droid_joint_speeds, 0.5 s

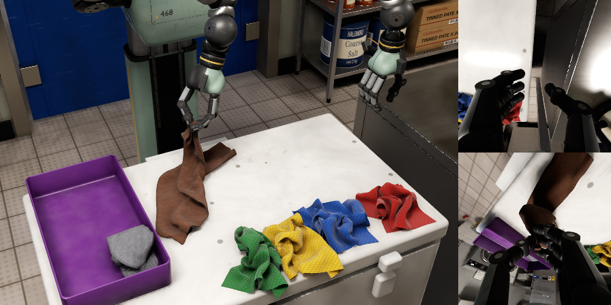R joints 131 2 -123 118 -71 22 140, 440 -109 997, 14 -39 -91, 61 76 -23, 0, tips 0 -6 143, 23 5 144, 0 12 147, -23 4 145. L joints 128 46 -135 94 -73 24 41, 555 368 1002, 0 1 -100, 0 100 1, 34, tips 0 26 145, 23 -25 147, 0 -25 147, -23 -25 147. Torso joints 716. Base. Camera 1524 -527 1780, -72 34 -60, 43 90 0

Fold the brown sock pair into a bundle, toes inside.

[0.38, -0.01, -0.14, -0.04, 0.00, 0.22, -0.27, 1.00, 0.000, 0.000, 0.000, 0.000, 0.000, 0.000, 0.000, 0.000, 0.000, 0.000, 0.000, 0.000, 0.00, 0.00, 0.00, 0.00, 0.00, 0.00, 0.00, 0.73, 0.000, 0.000, 0.000, 0.000, 0.000, 0.000, 0.000, 0.000, 0.000, 0.000, 0.000, 0.000, -0.003, 0.000, 0.000, 0.000]
